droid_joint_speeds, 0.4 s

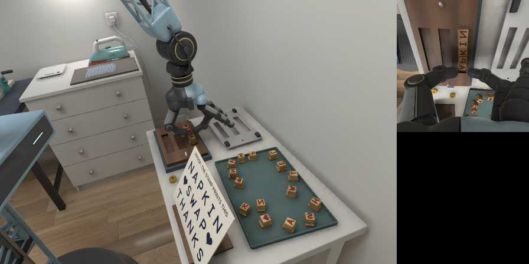R joints -21 33 5 119 -4 27 17, 568 248 58, 1 2 -100, 98 21 1, 19, tips 0 -22 158, 30 124 157, 0 20 160, -30 124 157. Torso joints 487. Base. Camera 583 -400 502, 1 82 -57, 99 -9 -12

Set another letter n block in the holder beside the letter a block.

[0.04, -0.07, -0.21, -0.01, 0.20, 0.06, 0.39, 0.88, 0.000, 0.000, 0.000, 0.000, 0.000, 0.000, 0.000, 0.000, 0.000, 0.000, 0.000, 0.000, 0.000, 0.000, 0.000, 0.000]
